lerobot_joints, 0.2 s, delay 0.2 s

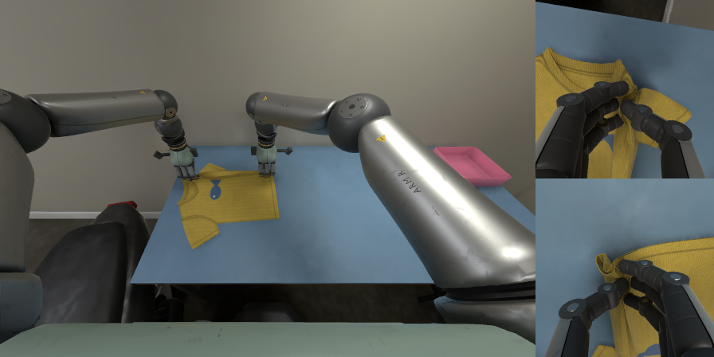R joints 99 -9 -124 47 -69 30 -35, 649 7 53, 0 0 -100, -100 -6 0, 0, tips 0 -4 142, 23 3 144, 0 13 147, -23 4 144. L joints 105 33 -126 73 -67 20 -47, 632 316 53, 0 0 -100, 100 6 0, 0, tips 0 4 141, 23 -5 143, 0 -13 146, -23 -7 144. Torso joints 657. Base. Head 0 49. Camera 135 2 600, 66 0 -75, 0 -100 0
{"right_j1.pos": 98.9, "right_j2.pos": -8.7, "right_j3.pos": -123.8, "right_j4.pos": 46.7, "right_j5.pos": -68.7, "right_j6.pos": 30.2, "right_j7.pos": -34.7, "right_grip.pos": 0, "right_thumb_x.pos": 0.0, "right_thumb_y.pos": -4.3, "right_thumb_z.pos": 141.9, "right_index_x.pos": 23.0, "right_index_y.pos": 2.7, "right_index_z.pos": 143.7, "right_middle_x.pos": 0.0, "right_middle_y.pos": 13.2, "right_middle_z.pos": 146.8, "right_ring_x.pos": -23.0, "right_ring_y.pos": 4.2, "right_ring_z.pos": 144.4, "left_j1.pos": 105.3, "left_j2.pos": 33.4, "left_j3.pos": -125.8, "left_j4.pos": 72.8, "left_j5.pos": -67.2, "left_j6.pos": 19.6, "left_j7.pos": -47.0, "left_grip.pos": 0, "left_thumb_x.pos": 0.0, "left_thumb_y.pos": 4.2, "left_thumb_z.pos": 141.0, "left_index_x.pos": 23.0, "left_index_y.pos": -4.8, "left_index_z.pos": 143.3, "left_middle_x.pos": 0.0, "left_middle_y.pos": -13.1, "left_middle_z.pos": 146.2, "left_ring_x.pos": -23.0, "left_ring_y.pos": -6.9, "left_ring_z.pos": 144.5, "t1.pos": 656.7, "forward.pos": 0.0, "left.pos": 0.0, "turn_left.pos": 0.0, "pan.pos": 0.1, "tilt.pos": 48.7}

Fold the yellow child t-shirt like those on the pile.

{"right_j1.pos": 102.1, "right_j2.pos": -7.7, "right_j3.pos": -122.4, "right_j4.pos": 48.9, "right_j5.pos": -70.7, "right_j6.pos": 30.8, "right_j7.pos": -34.8, "right_grip.pos": 0, "right_thumb_x.pos": 0.0, "right_thumb_y.pos": 5.5, "right_thumb_z.pos": 136.8, "right_index_x.pos": 23.0, "right_index_y.pos": 2.2, "right_index_z.pos": 143.6, "right_middle_x.pos": 0.0, "right_middle_y.pos": 1.1, "right_middle_z.pos": 142.8, "right_ring_x.pos": -23.0, "right_ring_y.pos": 2.2, "right_ring_z.pos": 143.8, "left_j1.pos": 108.4, "left_j2.pos": 33.9, "left_j3.pos": -125.1, "left_j4.pos": 74.1, "left_j5.pos": -69.7, "left_j6.pos": 20.4, "left_j7.pos": -47.5, "left_grip.pos": 0, "left_thumb_x.pos": 0.0, "left_thumb_y.pos": -3.7, "left_thumb_z.pos": 137.0, "left_index_x.pos": 23.0, "left_index_y.pos": -4.3, "left_index_z.pos": 143.0, "left_middle_x.pos": 0.0, "left_middle_y.pos": -3.9, "left_middle_z.pos": 142.9, "left_ring_x.pos": -23.0, "left_ring_y.pos": -4.7, "left_ring_z.pos": 143.7, "t1.pos": 656.7, "forward.pos": 0.0, "left.pos": 0.0, "turn_left.pos": 0.0, "pan.pos": 0.3, "tilt.pos": 48.7}
